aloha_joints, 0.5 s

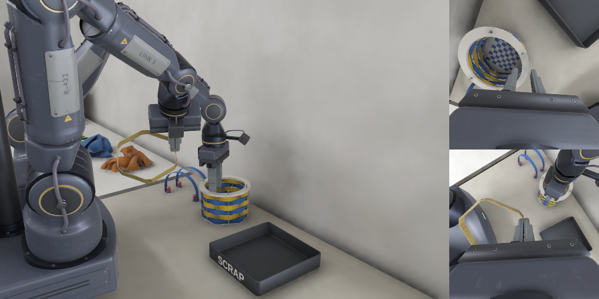R joints 10 0 28 127 13 40 -64, 339 -68 292, 19 52 -83, 94 -34 0, 0. L joints -33 53 -16 88 -8 48 -24, 494 18 124, 0 -1 -100, -79 -61 0, 27. Torso joints 562. Base. Camera -23 -924 576, 48 82 -31, 86 -51 -1
[-0.580, 0.925, -0.273, 1.529, -0.134, 0.843, -0.415, 0.25, 0.178, -0.007, 0.483, 2.225, 0.221, 0.692, -1.112, 0.00, 0.562, 0.000, 0.000, 0.000]

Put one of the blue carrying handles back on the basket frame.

[-0.427, 0.768, -0.293, 1.651, -0.184, 0.824, -0.678, 0.25, 0.178, -0.009, 0.483, 2.223, 0.221, 0.695, -1.111, 0.00, 0.561, 0.000, 0.000, 0.000]
